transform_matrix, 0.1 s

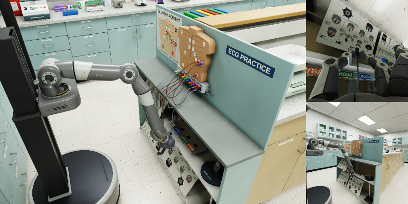R 672 -169 438, 45 24 -86, -49 87 -1, 5, tips 0 -14 175, 30 109 168, 0 14 178, -30 111 168. Base. Camera 135 -1157 1580, 32 77 -56, 92 -39 -2
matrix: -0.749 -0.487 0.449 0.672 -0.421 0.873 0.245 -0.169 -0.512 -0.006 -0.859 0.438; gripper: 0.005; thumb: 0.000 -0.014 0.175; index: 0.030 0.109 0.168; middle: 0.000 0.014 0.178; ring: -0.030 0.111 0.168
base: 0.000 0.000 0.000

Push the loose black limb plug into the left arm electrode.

matrix: -0.749 -0.487 0.449 0.672 -0.421 0.873 0.245 -0.170 -0.512 -0.006 -0.859 0.439; gripper: 0.000; thumb: 0.000 0.012 0.161; index: 0.030 0.101 0.173; middle: 0.000 -0.027 0.152; ring: -0.030 0.105 0.172
